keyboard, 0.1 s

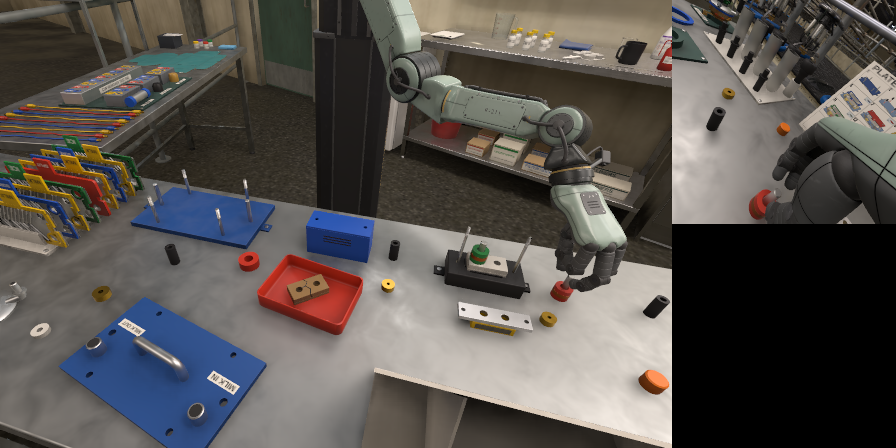R 450 451 443, 1 100 -6, 18 -6 -98, 26, tips 20 34 148, 31 78 150, 8 79 150, -13 48 80. Camera 518, 1 62 79, 100 -2 0

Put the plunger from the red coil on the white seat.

> f5 x8 index 0 -1 0 middle 0 -2 0
